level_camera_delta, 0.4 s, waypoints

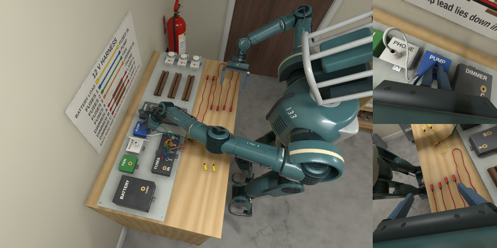R 258 868 790, -17 79 -59, -96 2 30, 110. L -213 951 578, -62 78 3, 4 0 100, 13. Base. Camera 1019, 1 85 53, 100 -1 0

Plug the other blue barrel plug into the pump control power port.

R497501501500500500500 L500502500500500500488 B500500500
